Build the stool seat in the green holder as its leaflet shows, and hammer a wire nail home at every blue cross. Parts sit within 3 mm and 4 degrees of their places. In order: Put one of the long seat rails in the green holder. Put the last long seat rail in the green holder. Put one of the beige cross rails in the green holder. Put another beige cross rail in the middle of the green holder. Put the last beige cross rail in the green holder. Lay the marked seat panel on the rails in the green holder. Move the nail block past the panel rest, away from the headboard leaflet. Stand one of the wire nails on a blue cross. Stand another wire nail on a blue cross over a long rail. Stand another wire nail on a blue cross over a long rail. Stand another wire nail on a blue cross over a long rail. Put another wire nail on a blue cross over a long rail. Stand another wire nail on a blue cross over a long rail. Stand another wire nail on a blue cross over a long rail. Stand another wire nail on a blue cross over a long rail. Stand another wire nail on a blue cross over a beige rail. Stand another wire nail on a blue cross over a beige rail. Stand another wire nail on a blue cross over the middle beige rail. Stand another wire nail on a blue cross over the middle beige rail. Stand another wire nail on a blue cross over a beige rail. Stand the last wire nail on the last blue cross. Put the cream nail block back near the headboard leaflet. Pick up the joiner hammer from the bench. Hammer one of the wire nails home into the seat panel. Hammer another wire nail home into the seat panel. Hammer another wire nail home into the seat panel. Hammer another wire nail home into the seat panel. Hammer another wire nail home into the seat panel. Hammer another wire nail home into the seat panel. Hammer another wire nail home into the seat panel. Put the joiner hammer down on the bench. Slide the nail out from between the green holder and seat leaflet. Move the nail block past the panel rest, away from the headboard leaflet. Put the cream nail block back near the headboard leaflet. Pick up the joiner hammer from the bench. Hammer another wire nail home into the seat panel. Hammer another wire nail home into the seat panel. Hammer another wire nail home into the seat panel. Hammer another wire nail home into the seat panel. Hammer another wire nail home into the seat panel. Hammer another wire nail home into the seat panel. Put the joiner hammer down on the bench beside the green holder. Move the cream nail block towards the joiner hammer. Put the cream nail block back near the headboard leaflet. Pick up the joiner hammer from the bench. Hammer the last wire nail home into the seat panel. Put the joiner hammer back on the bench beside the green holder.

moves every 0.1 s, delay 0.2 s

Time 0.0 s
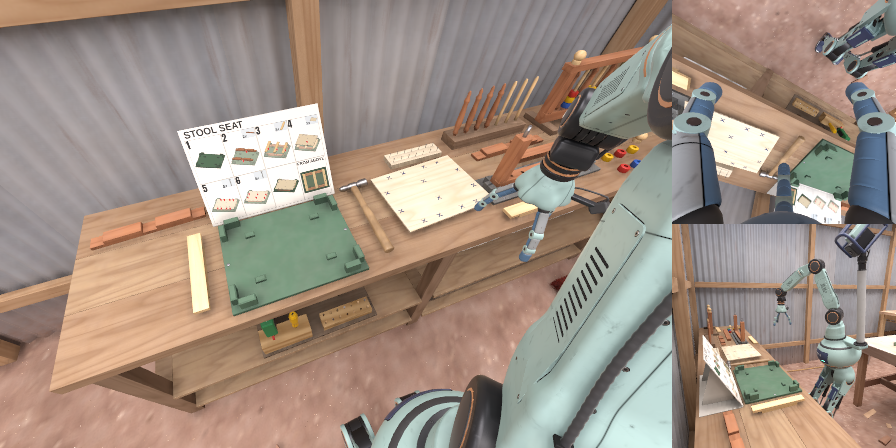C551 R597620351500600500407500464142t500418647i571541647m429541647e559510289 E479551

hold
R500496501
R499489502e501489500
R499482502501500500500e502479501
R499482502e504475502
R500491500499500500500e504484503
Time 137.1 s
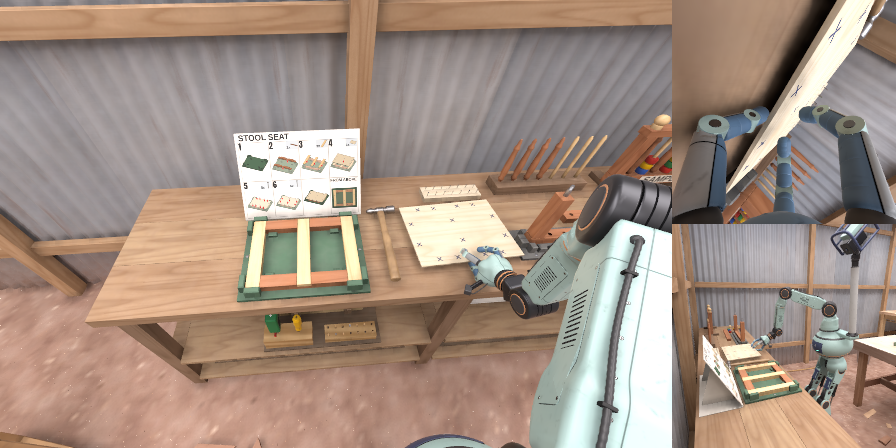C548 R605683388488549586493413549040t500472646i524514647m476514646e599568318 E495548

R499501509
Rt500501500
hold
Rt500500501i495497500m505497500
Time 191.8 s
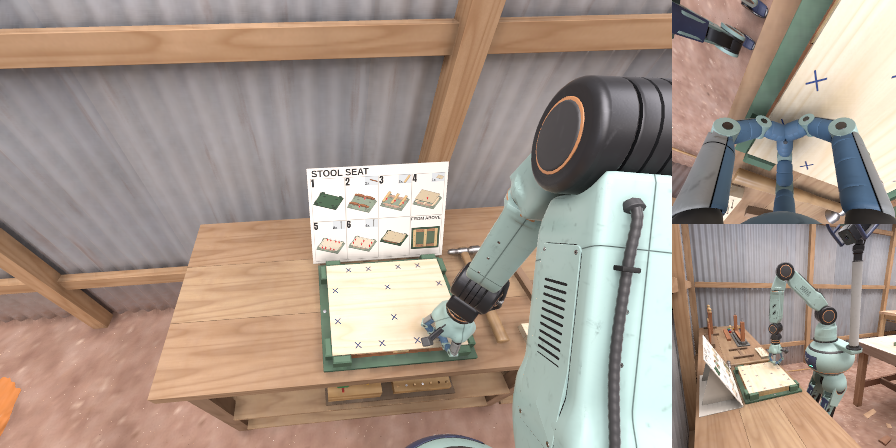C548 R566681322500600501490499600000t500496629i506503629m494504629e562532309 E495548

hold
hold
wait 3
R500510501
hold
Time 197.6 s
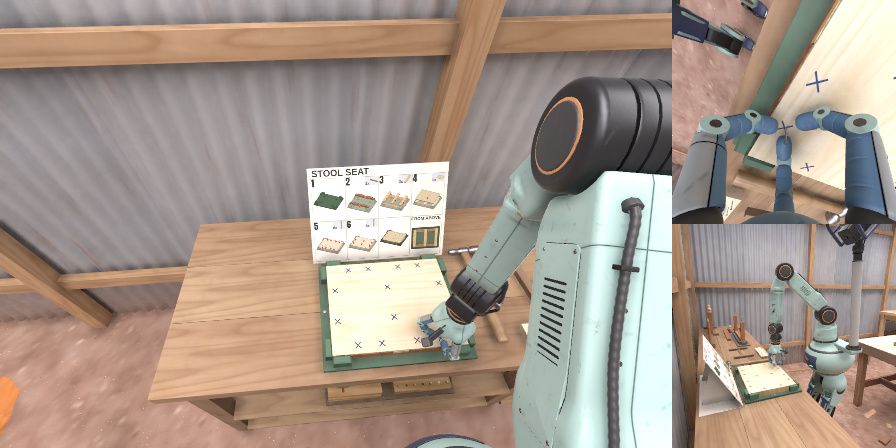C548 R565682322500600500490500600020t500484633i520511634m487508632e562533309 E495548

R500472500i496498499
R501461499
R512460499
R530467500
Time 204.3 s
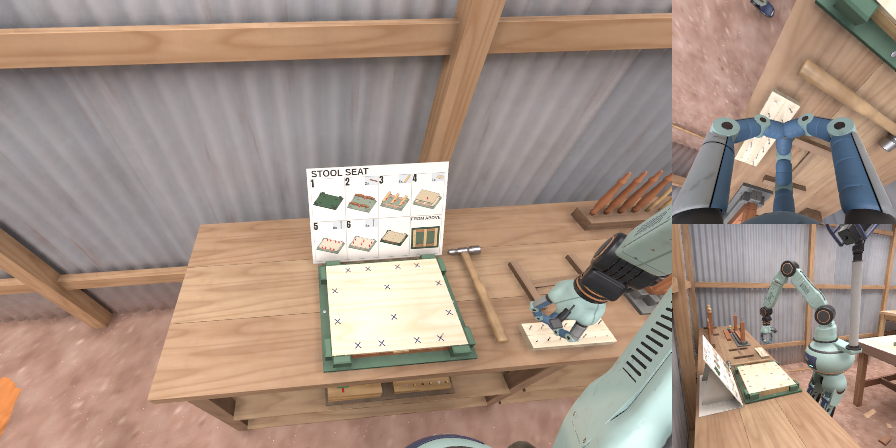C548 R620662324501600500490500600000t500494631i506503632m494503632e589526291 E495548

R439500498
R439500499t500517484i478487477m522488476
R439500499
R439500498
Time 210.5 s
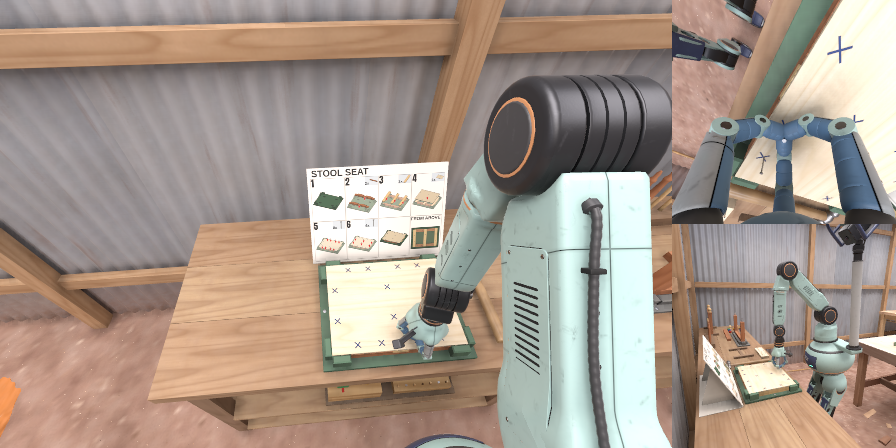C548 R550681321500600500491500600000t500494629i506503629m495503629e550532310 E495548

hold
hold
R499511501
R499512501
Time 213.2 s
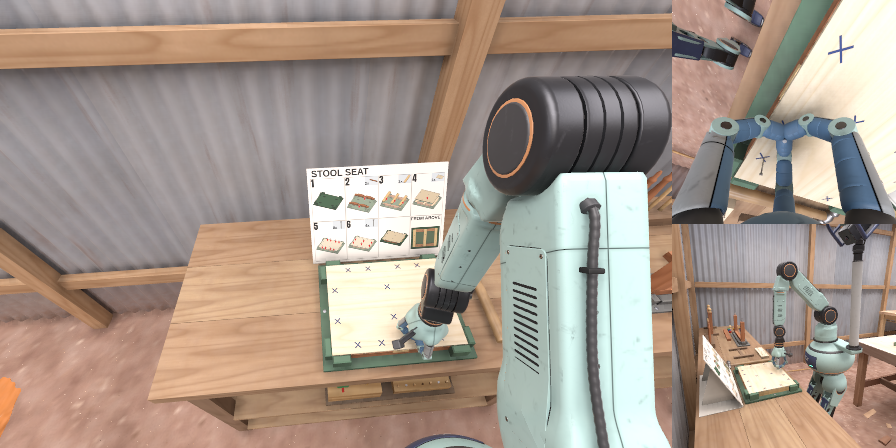C548 R550682321501600501491499600000t500494629i506503629m495503629e550533310 E495548

hold
hold
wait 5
R499510501
R499507501
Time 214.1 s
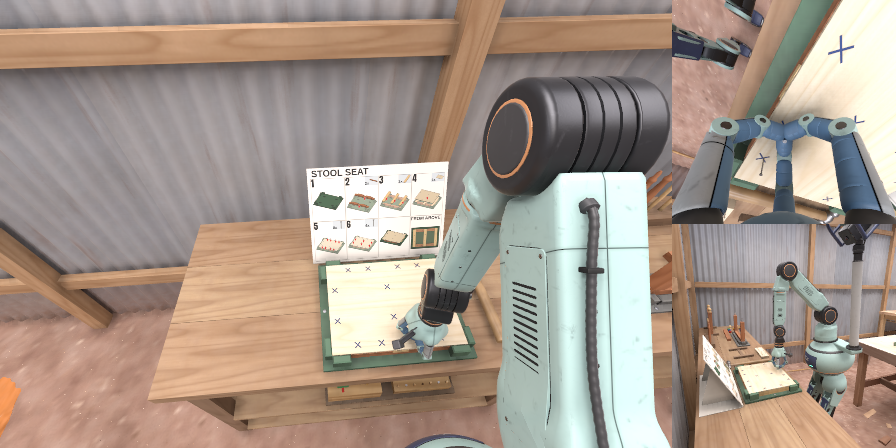C548 R550682321501600501491499600000t500495629i506503629m495504629e550533311 E495548

R500503502m521487479
R500498501i478488478m522487478
Rt500516487
Rt500512490i482490484m517490484
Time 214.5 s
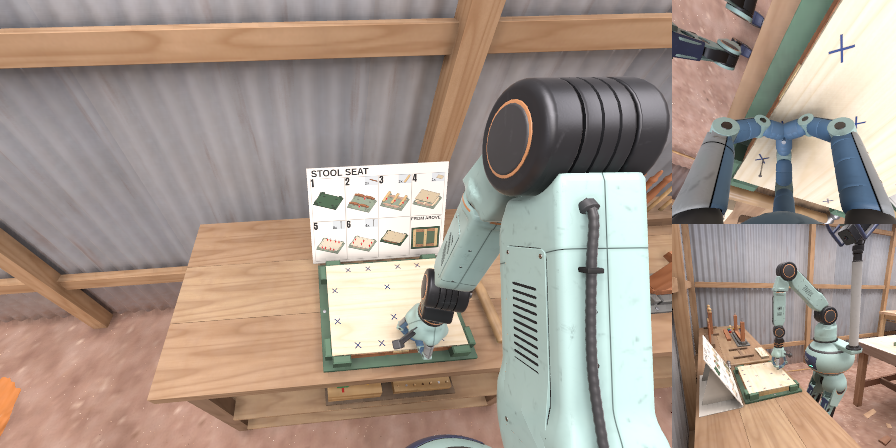C548 R550682321500600500490500600000t500494630i505503630m495503630e550533310 E495548

Rt500504497i493496495m507496495
Rt500499500i501500500m499500500
R500501500t500497500i503502500m498502500
Rt500495500i504503500m496503500
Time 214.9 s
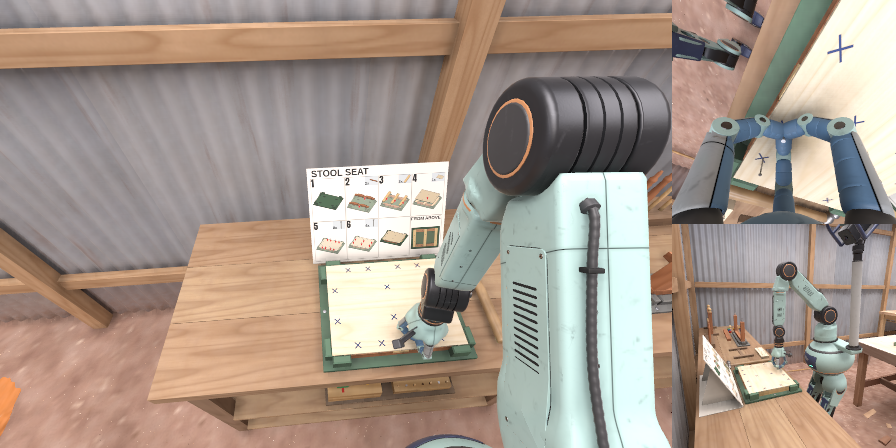C548 R550682321500600500491500600000t500494631i505502631m495503631e550533310 E495548

Rt500492500i507506501m493505501
Rt500492501m493504501
R500500500t500496501i504503501m495503501
Rm498501501
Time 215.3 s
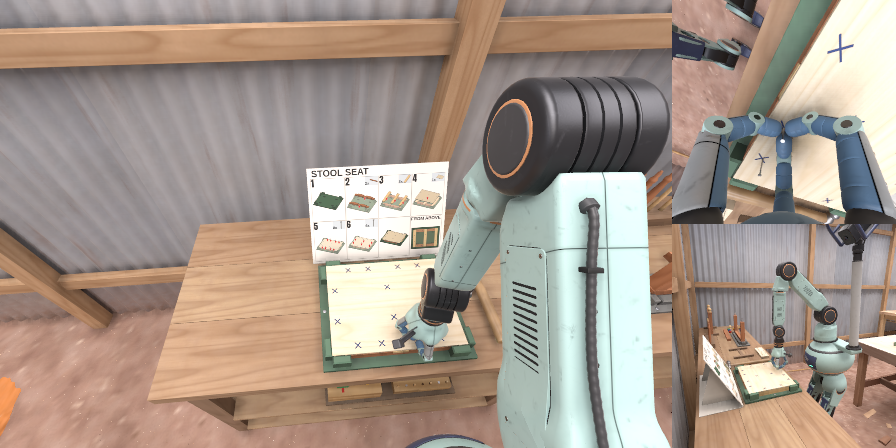C548 R550682321500600500491500600010t500487631i511506631m489506631e550533310 E495548

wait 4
R500501499
hold
hold
hold
R500489500
R500476500
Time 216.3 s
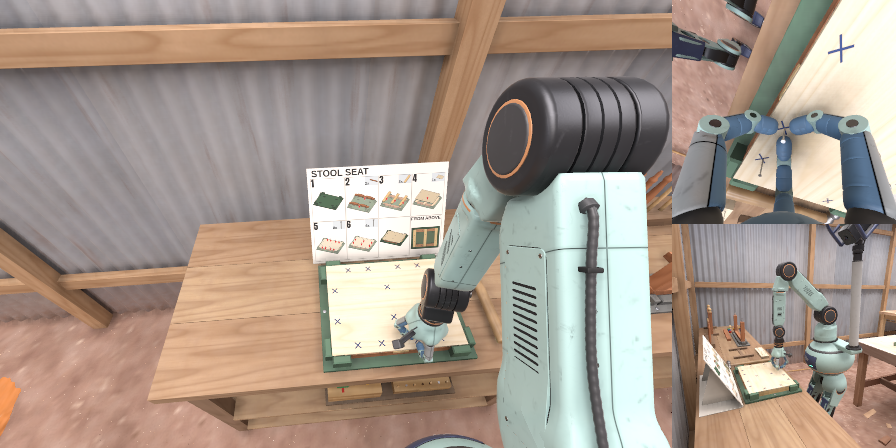C548 R550682321500600500490500600016t500484632i513508632m486508632e550533310 E495548

R501462499
R505456499
R524464500
R545477501
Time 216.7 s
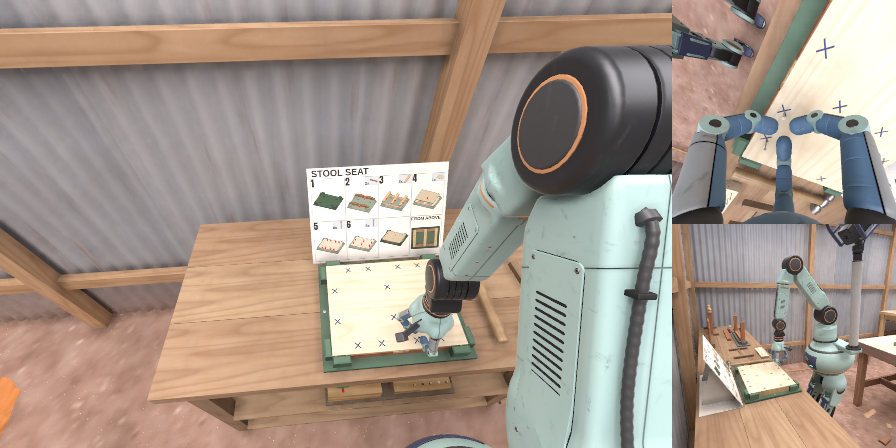C548 R551669321500600500490500600016t500484632i514508632m486508632e551524301 E495548

R558490502
R564497503
R565501502
R566501502
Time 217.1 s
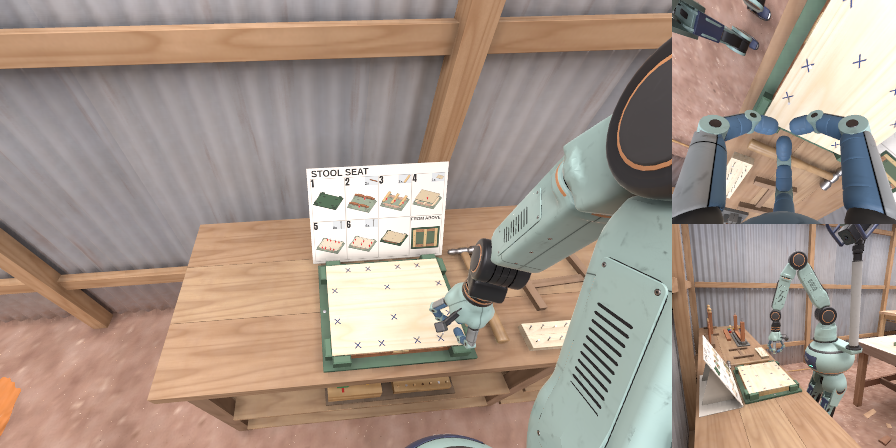C548 R570661321500600500490500600016t500484632i514508632m486508632e560517290 E495548

R566501502
R566501502
R566501502
R566501502
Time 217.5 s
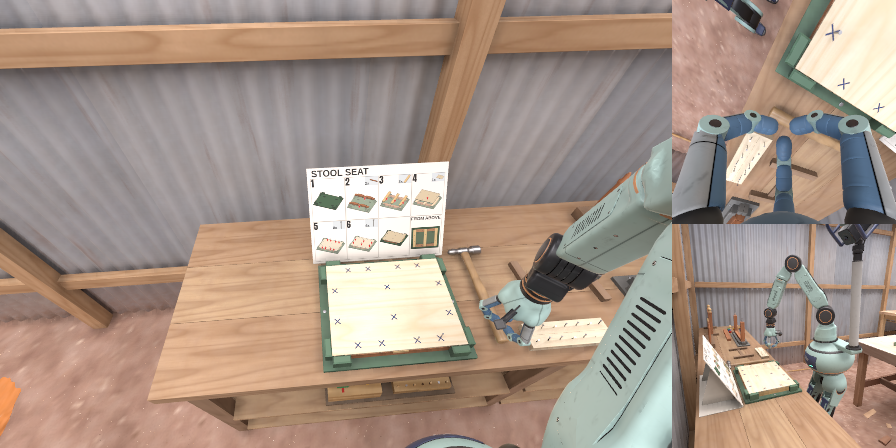C548 R599660323499600500490500600016t500484632i514508632m486508632e574520290 E495548

R565501502500501499500
R566501502
R566501502
R564503502
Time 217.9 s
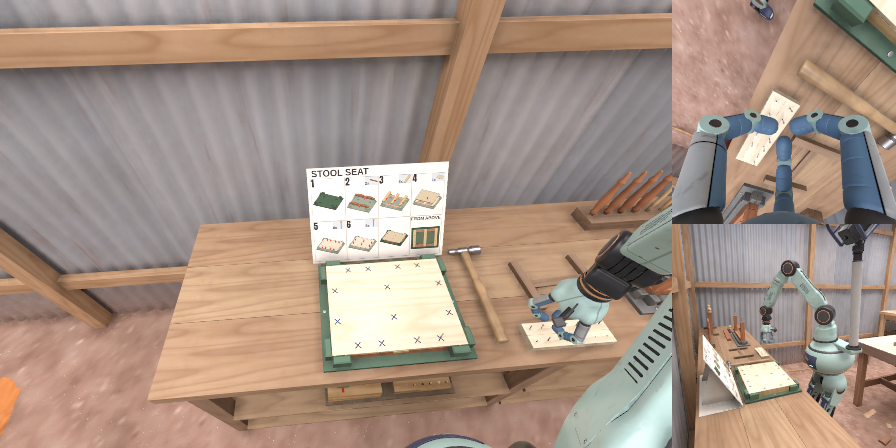C548 R627660324500600500491500600016t500484632i514508632m486508632e589525290 E495548

R562508502
R555516502
R534529501
R512539500
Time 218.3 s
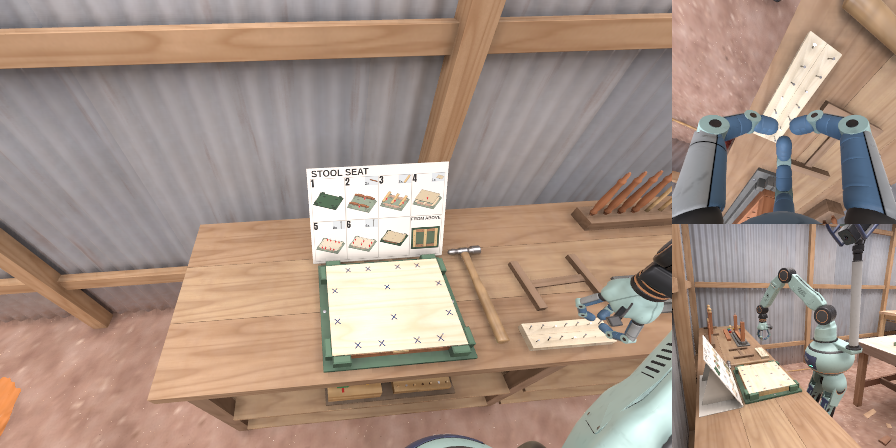C548 R655663325500600500491500600016t500484632i514508632m486508632e604535290 E495548

R501536500
R499525501
R500513500
R500504500
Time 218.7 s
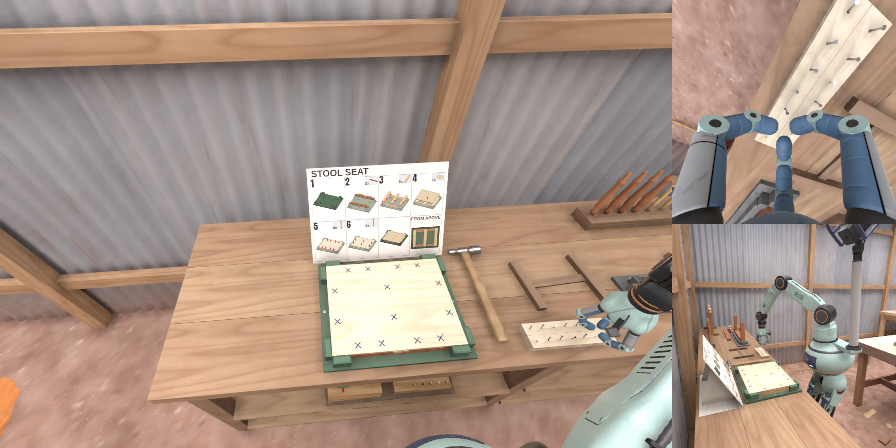C548 R661677325500600500491500600016t500484632i514508632m486508632e613548293 E495548

hold
hold
hold
R499506500
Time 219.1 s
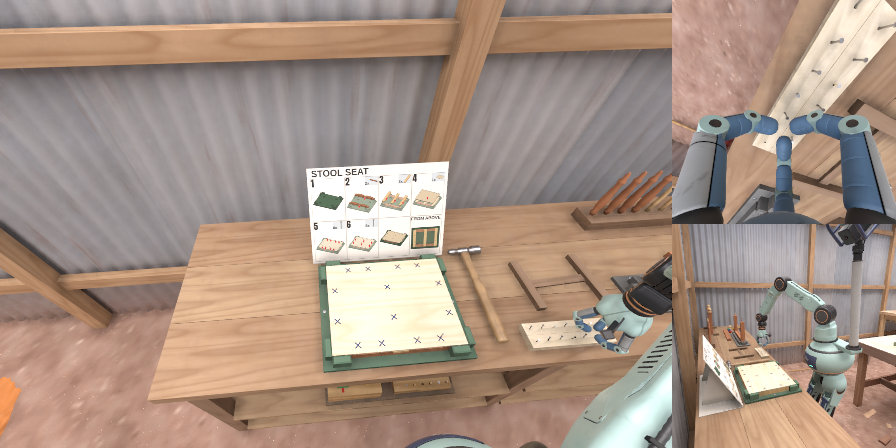C548 R661679325500600500491500600016t500484632i514508632m486508632e614550294 E495548

R498512499
R498513499
R500511500
R500510500
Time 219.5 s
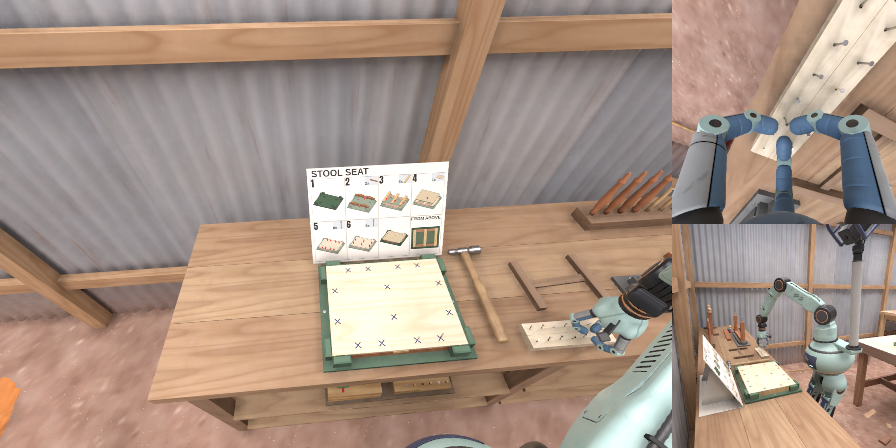C548 R660682325500600500491500600016t500484632i514508632m486508632e615551295 E495548

R500510500
R500506500
hold
hold
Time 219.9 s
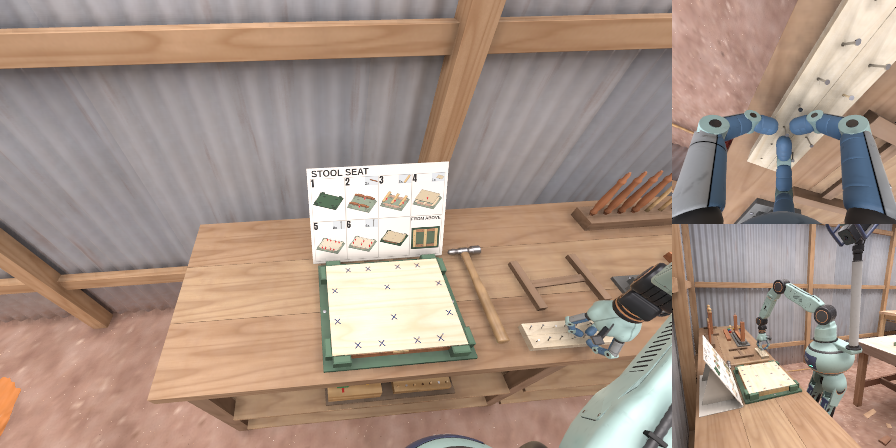C548 R660687325500600500491500600016t500484632i514508632m486508632e616554296 E495548

Rt500505500i496498500m504498500
hold
Rm504498500
Rt500504500i496498500m504498500
Rt500504500i496498500m504498500
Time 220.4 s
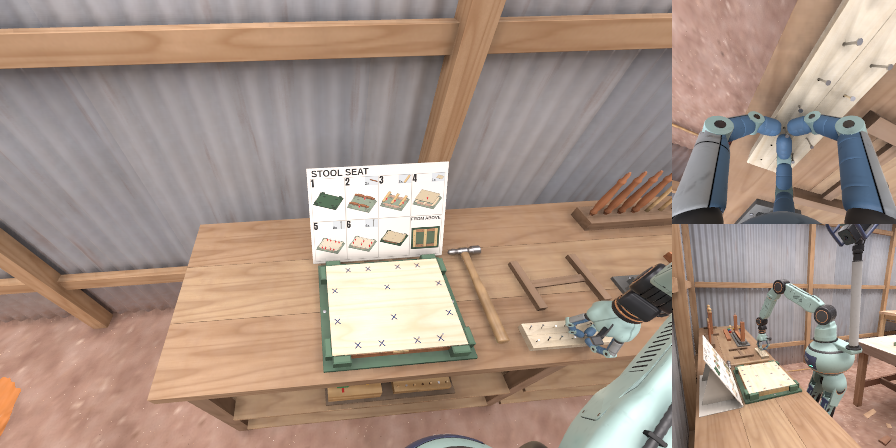C548 R660687325500600500491500600009t500488632i511506632m489507632e616555296 E495548

Rt500504500i496498500m504497500
Rt500504500i496498500m504497500
Rt500499500i500499500m500499500
Rt500507495i491494492m510495492
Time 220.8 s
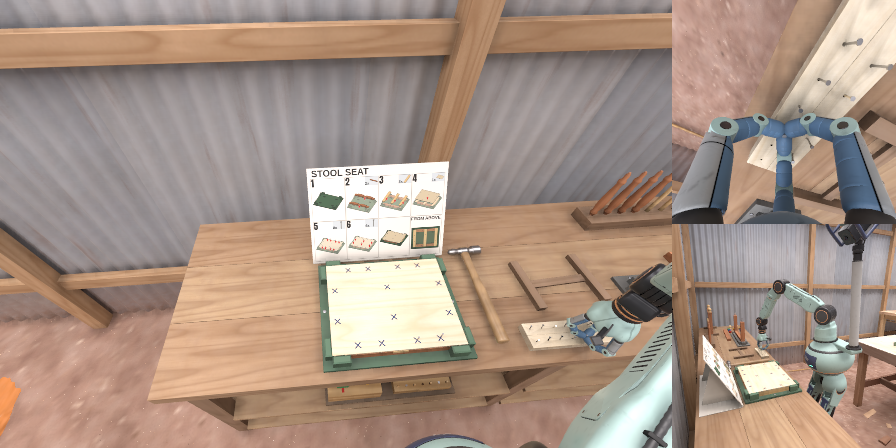C548 R660687325500600500491500600001t500492632i507505632m492505633e616555296 E495548

Rt500514488i482489482m518490481
Rt500519484i477487474m523487474
hold
Rt500517485i477487475m524487475
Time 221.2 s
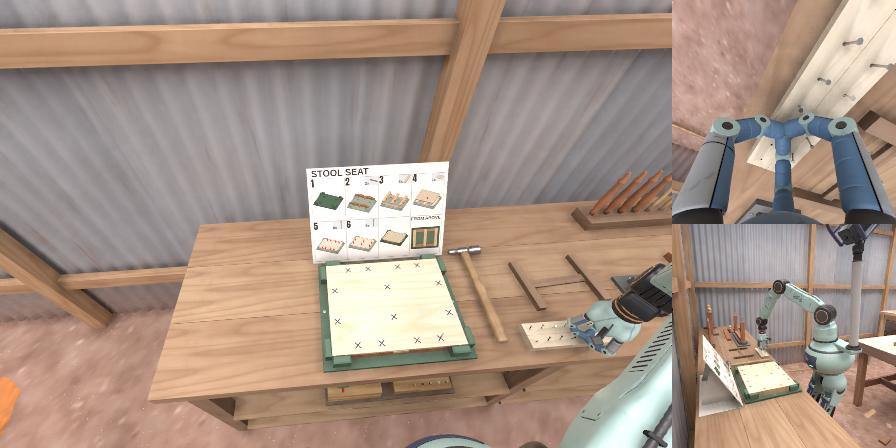C548 R660687325500600500491500600000t500495631i506503632m493502632e616555296 E495548

Rt500514488i480489480m521489480
Rt500512490i482490484m518491484
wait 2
R500493500
R500485500
R500476500
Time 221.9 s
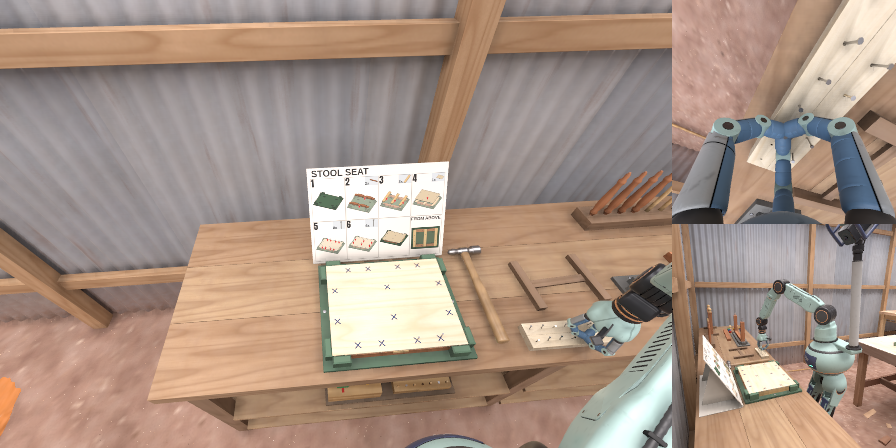C548 R660687325500600500491500600000t500495631i506503632m493503632e616555296 E495548

R499469500
R498458500
R493453499
R473465499t500513489i481490482m519490482
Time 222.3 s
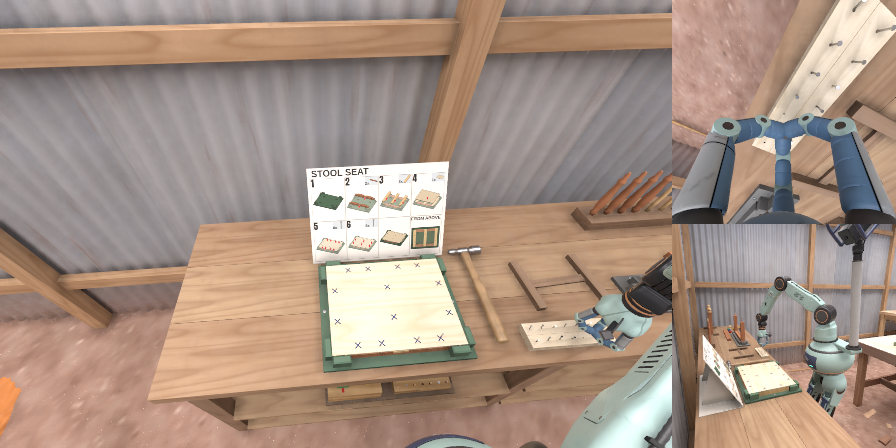C548 R660677325501600500491500600000t500495632i506503632m493503632e613548293 E495548

R451483498t500515487i479489479m521489479
R441494498t500516485i477488476m523488476
R439498498t500517485i477487475m524487475
R438500498
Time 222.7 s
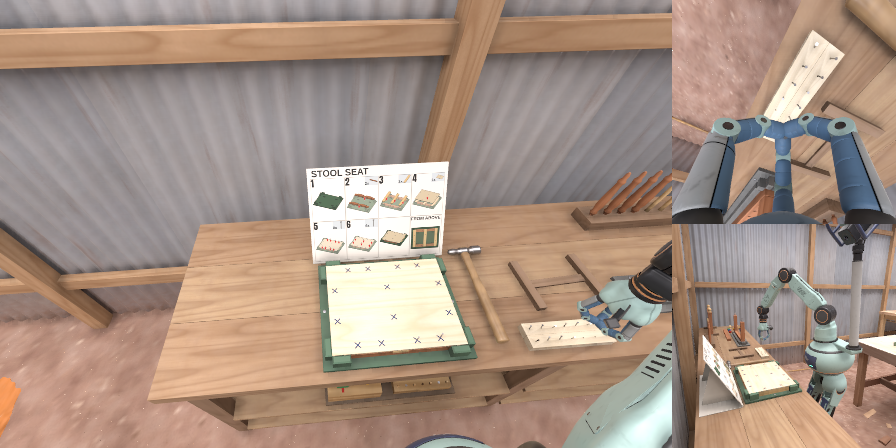C548 R648662324501600500491500600000t500495631i506503632m493503632e602534290 E495548

R439500498
R438500498
R438500497
R438500497
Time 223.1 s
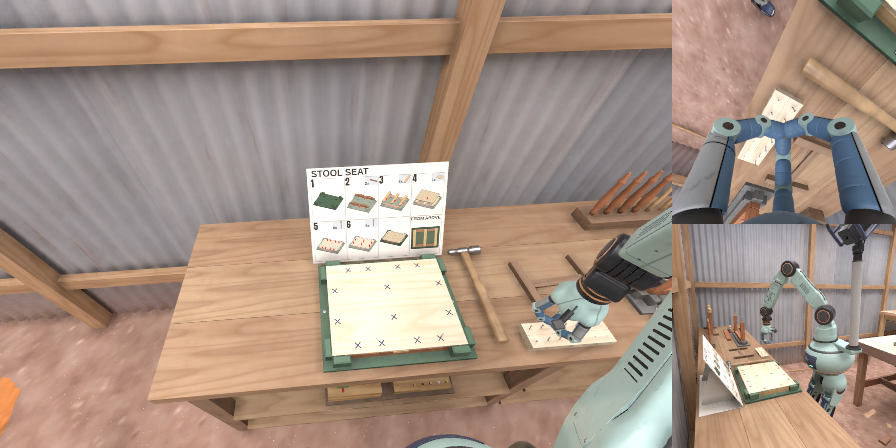C548 R621662323501600500491500600000t500495632i506503632m493503632e588525290 E495548

R438500498
R438501498500499501500
R438500498
R438500498
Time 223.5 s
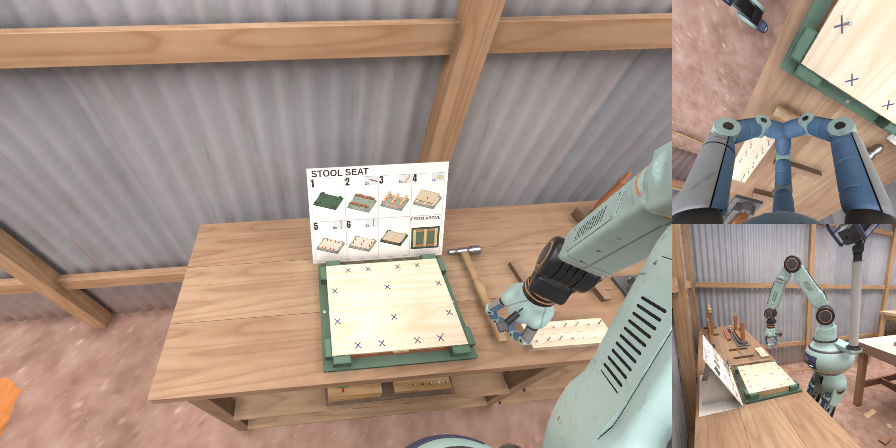C548 R594662322501600500491500600000t500495632i506503632m493503632e574520291 E495548

R438500498
R438500499
R438500499
R438500498
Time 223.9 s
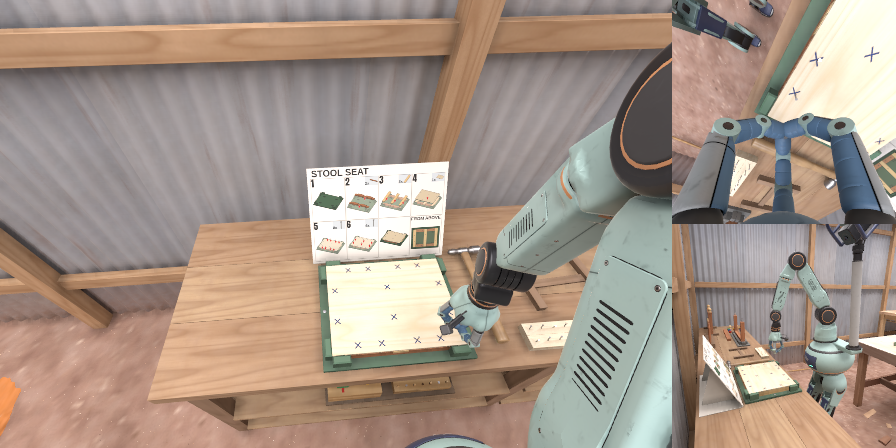C548 R567662320501600500491500600000t500495632i506503632m493503632e559517291 E495548

R440502499
R446508499
R457516499
R475524500
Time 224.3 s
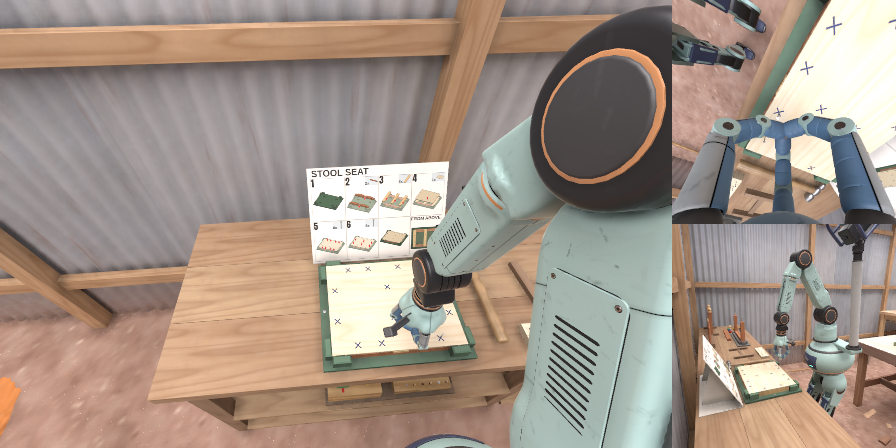C548 R543662319501600500491500600000t500495632i506503632m493503632e545517290 E495548

R492528501
R499526501
R500521500
R500512500t500516486i478488477m523488477
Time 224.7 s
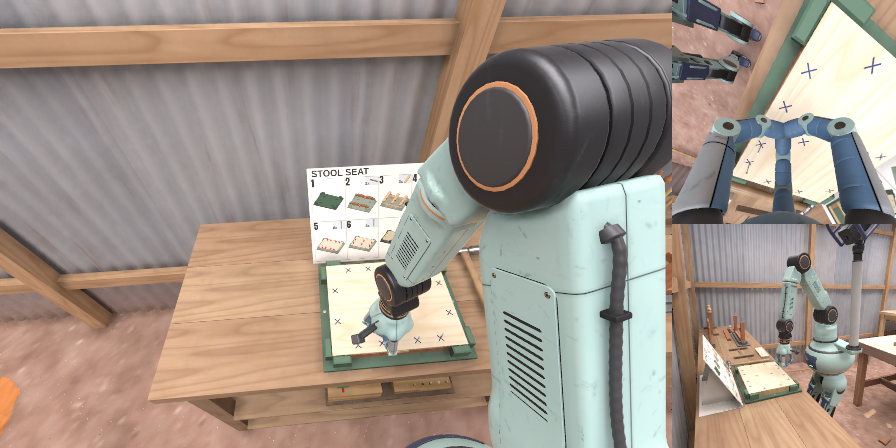C548 R528671318501600500490500600000t500495632i506503632m493503632e536524298 E495548

Rt500513490i482490483m519490483
Rt500512490
Rm518491483
hold
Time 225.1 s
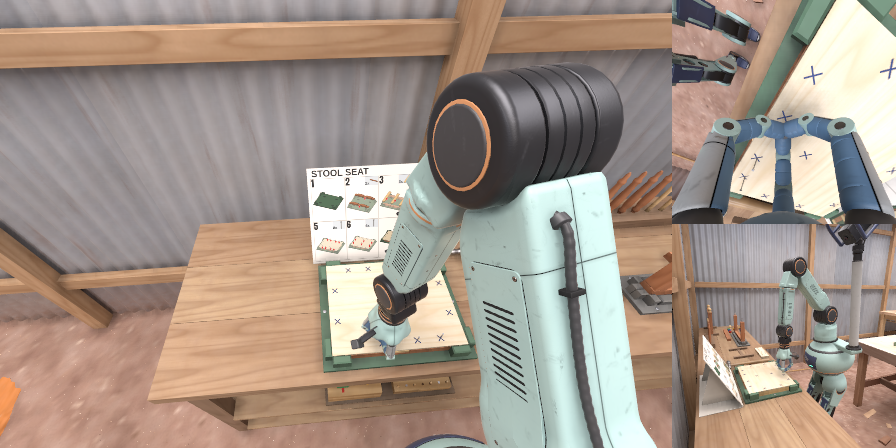C548 R528677318500600500491500600000t500495632i506503632m493503632e535529303 E495548

hold
R500500500501500500500
R500501500502500500500
R500501500502500500500
hold
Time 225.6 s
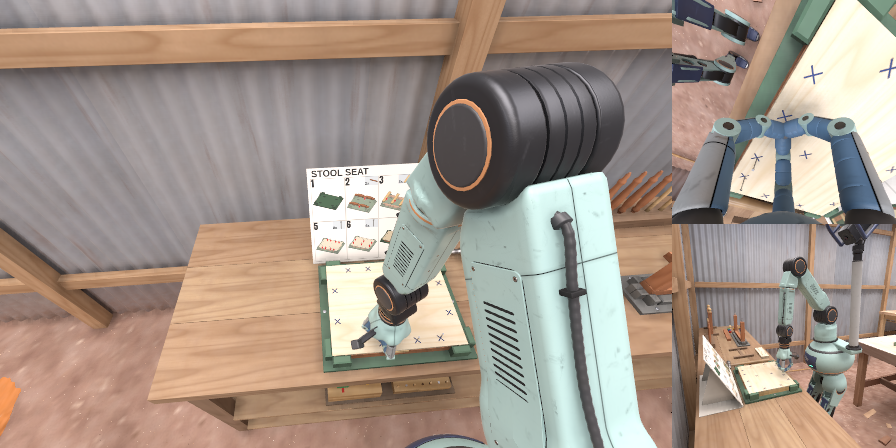C548 R528677318500600501491499600000t500495632i506503632m493503632e535528303 E495548

R499500500
hold
hold
hold
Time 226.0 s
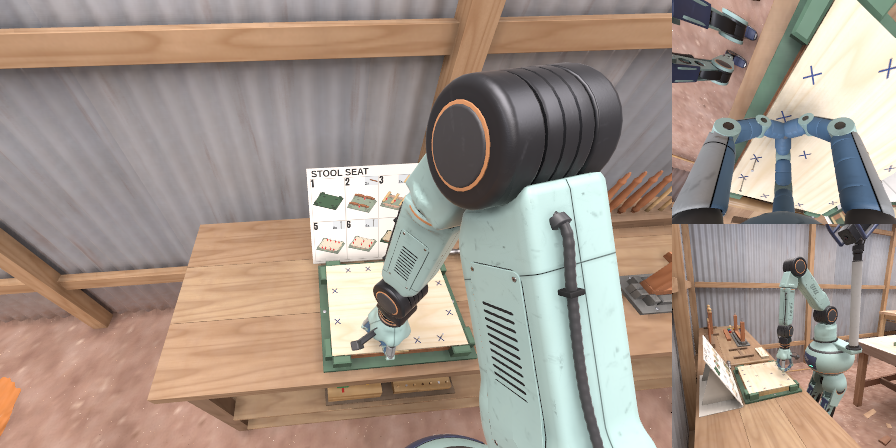C548 R528677319500600502491498600000t500495632i506503632m493503632e535529303 E495548

R500504500499500500500
R498508501
R498508501499500500500
R499506501
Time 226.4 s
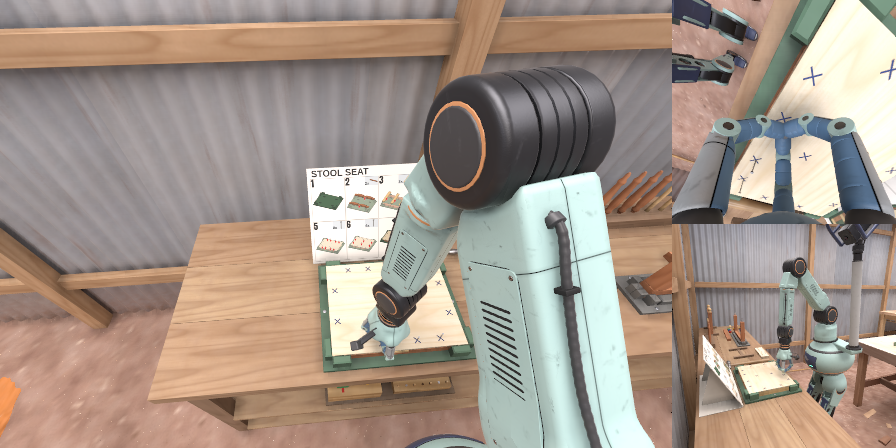C548 R528678319500600501491499600000t500495632i506503632m493503632e534529304 E495548

R500507500t500513489i481490482m519490482
R500508500t500515487i479489479m521489479
R500509500t500516486i477487477m523488477
R500510500t500517485i477487475m524487475
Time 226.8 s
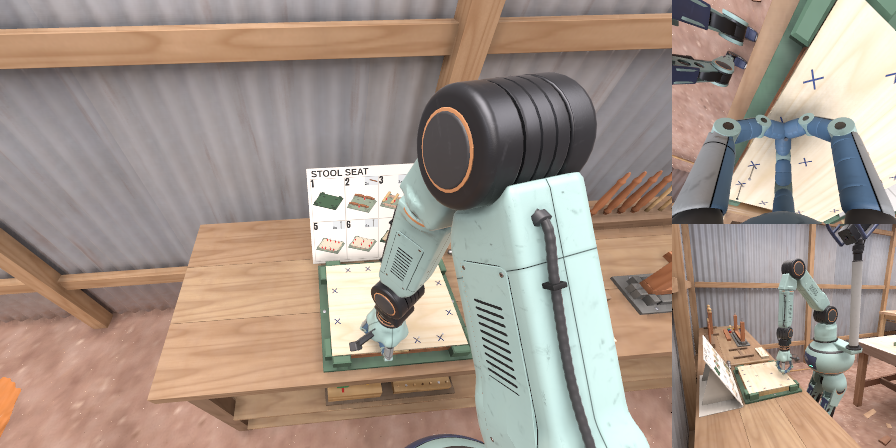C548 R527680319500600501490499600000t500495631i506503632m493503632e533531306 E495548

R500510500t500516486i477487477m524487476
hold
Rt500516487
hold
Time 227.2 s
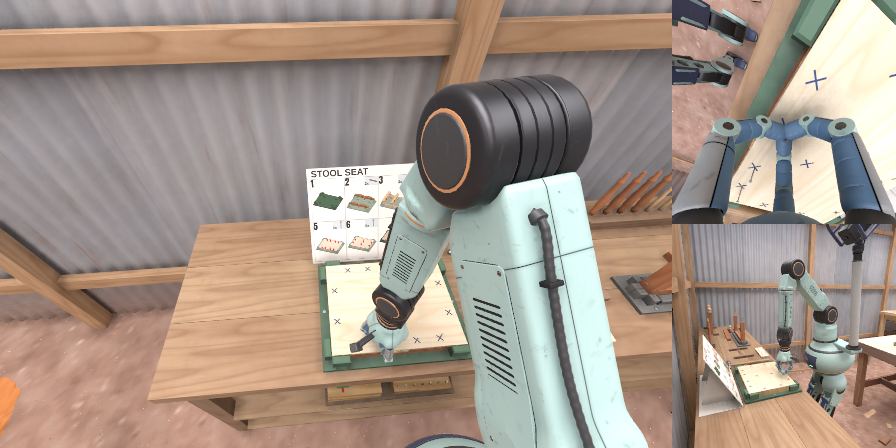C548 R527681318499600501490499600000t500496630i506504630m493504630e533532307 E495548

hold
hold
hold
hold
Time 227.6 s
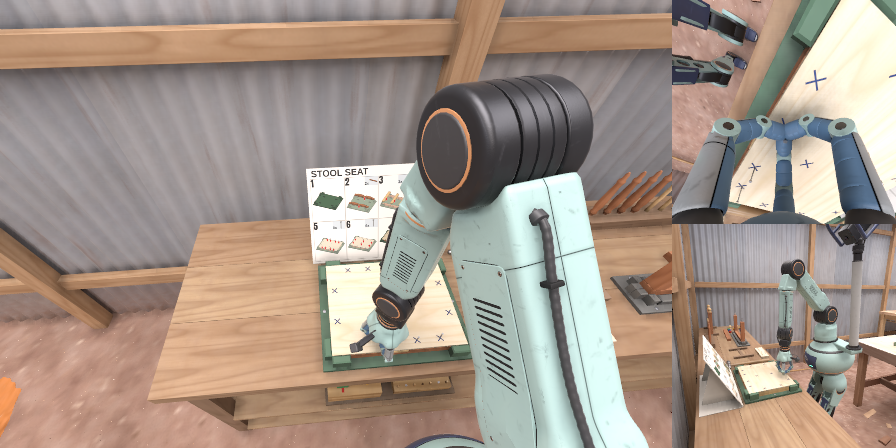C548 R527681318499600501490499600000t500496630i506504630m493504630e533532307 E495548

hold
R500510501
hold
hold
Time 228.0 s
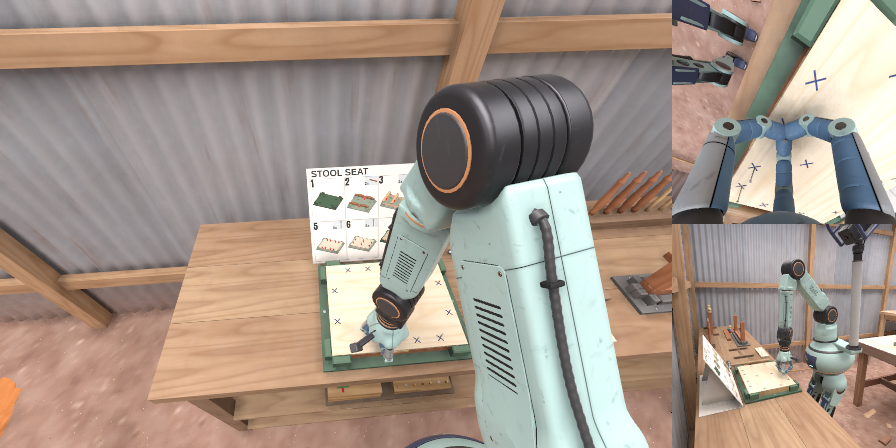C548 R527681318499600501490499600000t500496630i506504630m493504630e533532307 E495548

R500511502
hold
hold
hold
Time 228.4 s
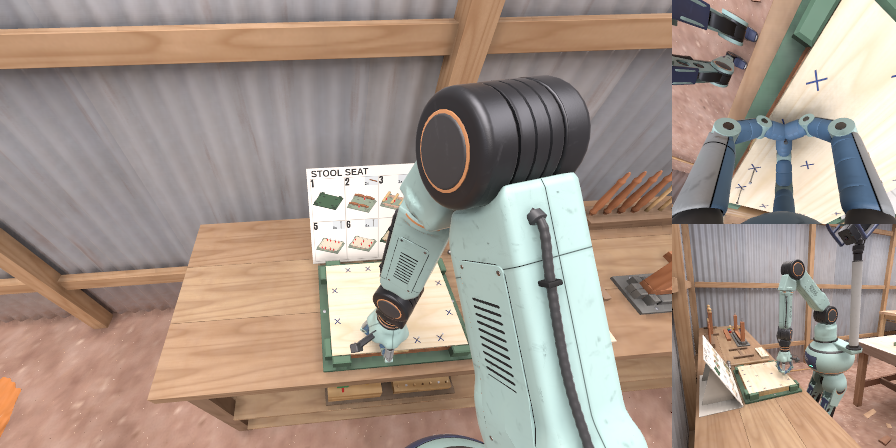C548 R528681318499600501490499600000t500496630i505504630m494504630e533532307 E495548

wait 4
R500510502
hold
hold
R499511502
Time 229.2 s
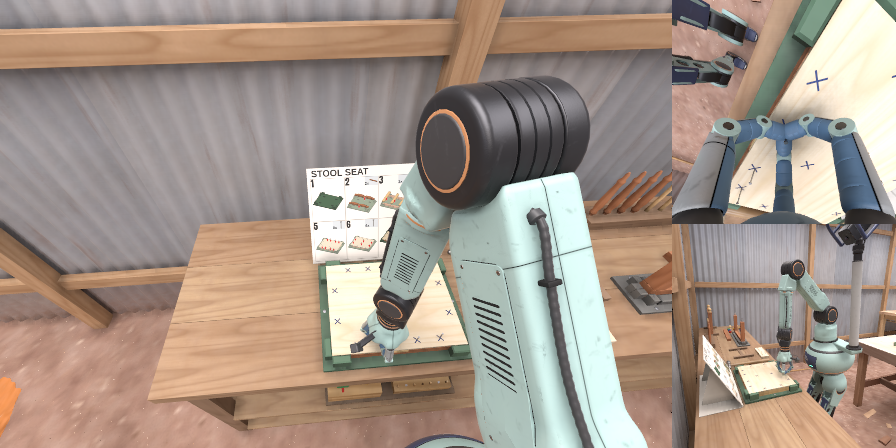C548 R528681318499600501490499600000t500496630i506504630m494504630e533532307 E495548

hold
hold
hold
hold
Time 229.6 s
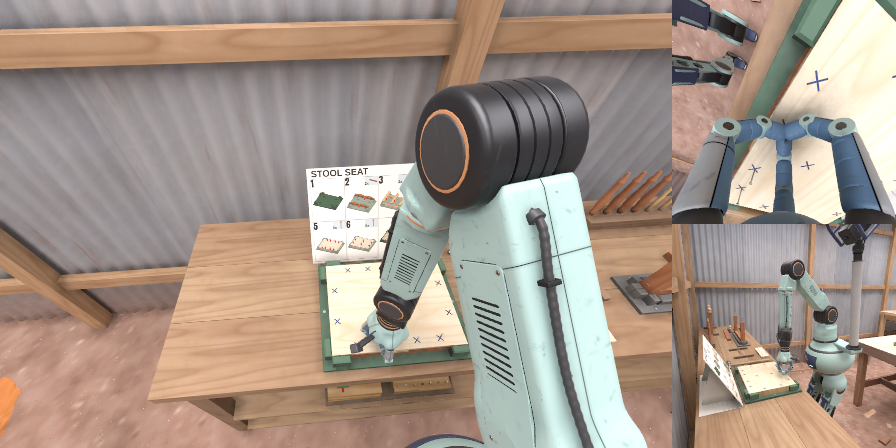C548 R528681318499600501491499600000t500496630i506504630m493504630e533532307 E495548

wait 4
R500511503
hold
hold
hold
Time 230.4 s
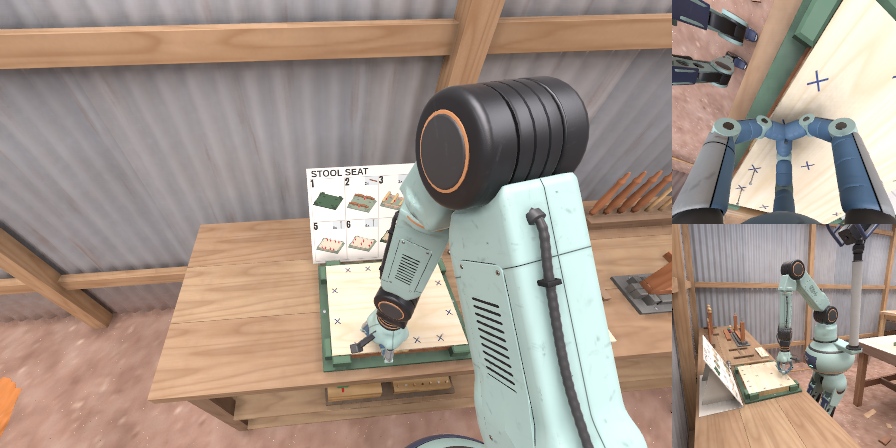C548 R528681318499600501490499600000t500496630i506504630m494504630e533532308 E495548

R499511503
hold
hold
hold
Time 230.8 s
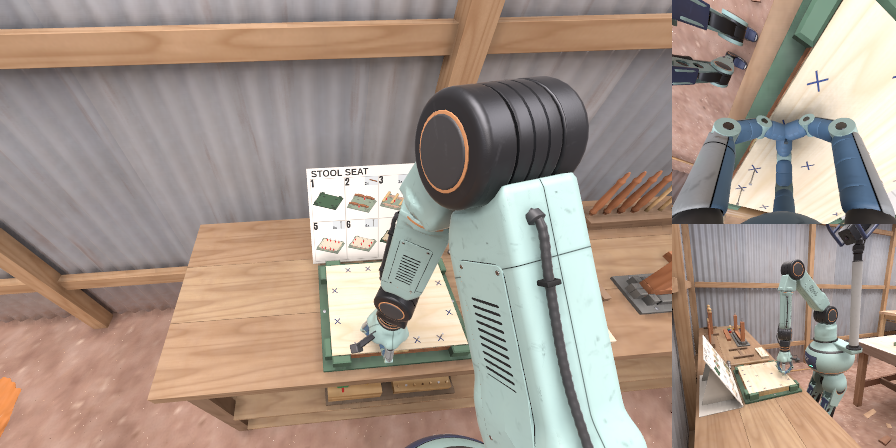C548 R528681318499600501490499600000t500496630i506504630m493504630e533532308 E495548

hold
hold
R500512503
hold
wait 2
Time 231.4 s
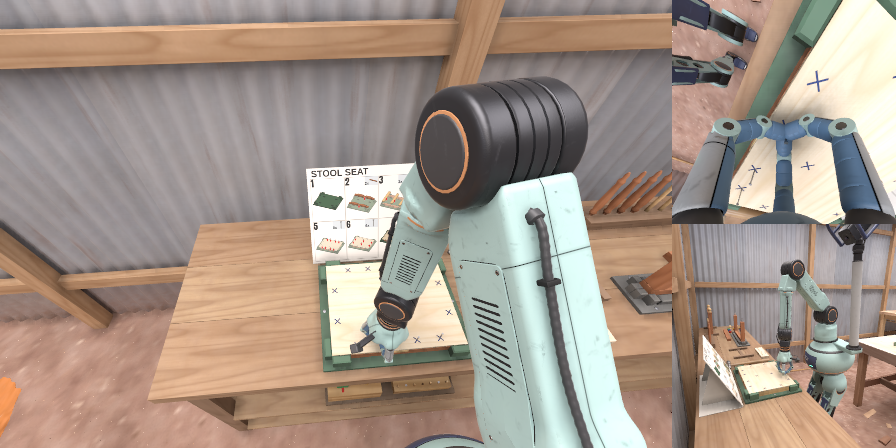C548 R528681318499600501490499600000t500496630i506504630m493504630e533533308 E495548

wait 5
R500509503
R500506502
R500504501
R500502501
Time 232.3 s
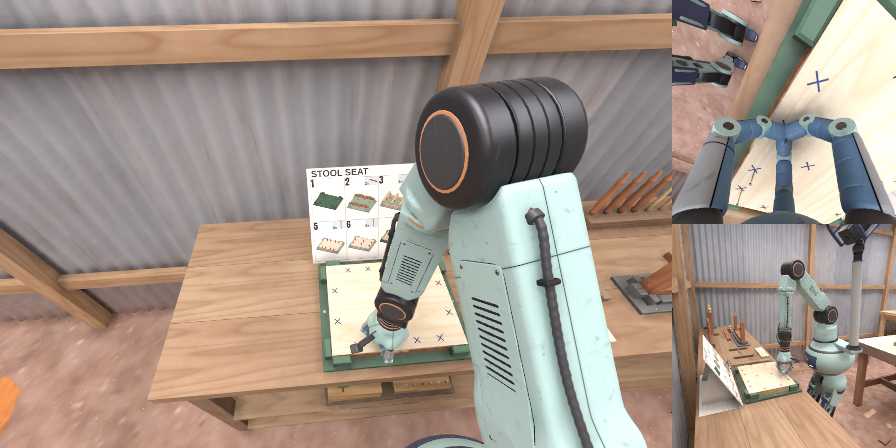C548 R528681318499600501490499600000t500496630i506504630m494504630e533532308 E495548

R500502500
R500502500t500512490i482489484m519489483
Rt500504497i493496495m507496495
Rt500499500i501500500m499500500
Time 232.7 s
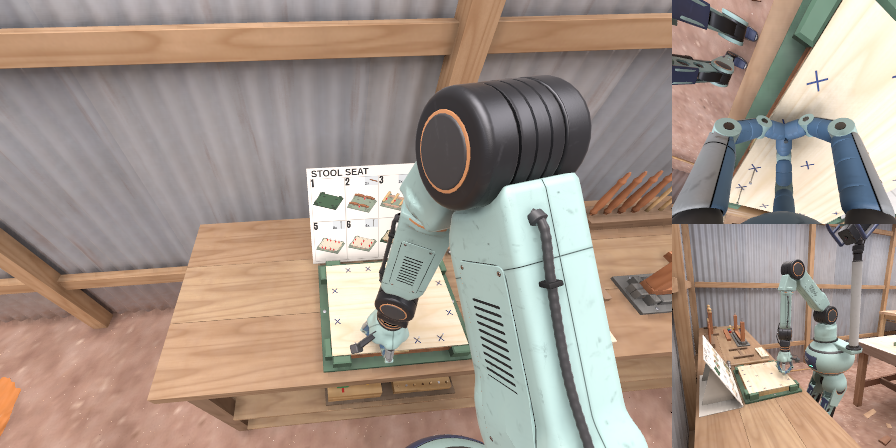C548 R528681318500600501490499600000t500496631i505504631m494504631e533532307 E495548

Rt500497500i502502500m498502500
Rt500494500i504503500m496503500
Rt500490501i509505502m495504501
Ri510505503m495503501
Rt500494501i512506504
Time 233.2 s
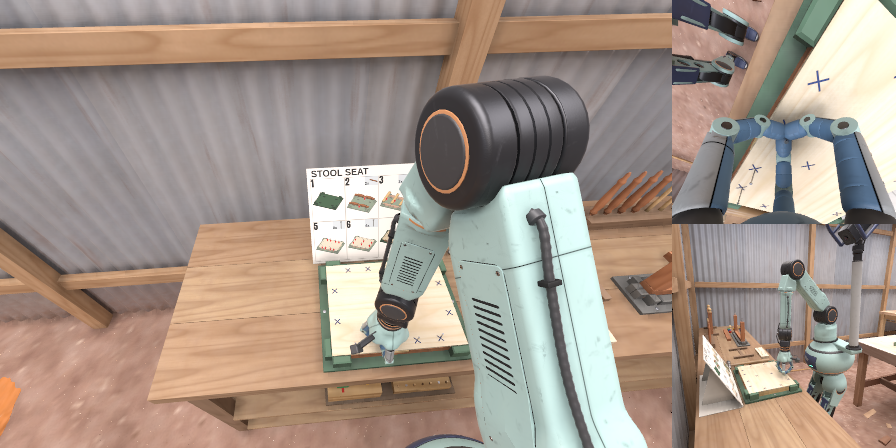C548 R528681318500600501490499600000t500493630i506504629m492505631e533532307 E495548

Rt500498501i513506505
Rt500499501i513506506
R497500502500500500500i514507507
R497500502i515507507
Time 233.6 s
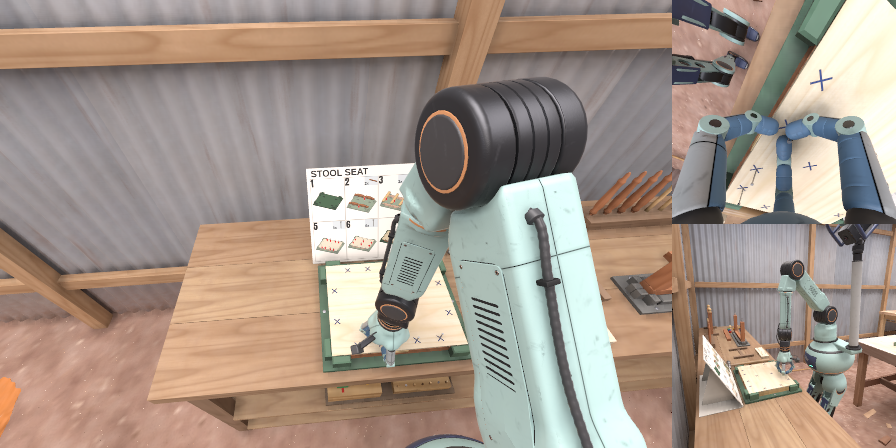C548 R528682318500600500491500600012t500485632i509506628m487508632e533533307 E495548

Ri516508508
Ri517508509
Ri501501502
R500499500i495498500
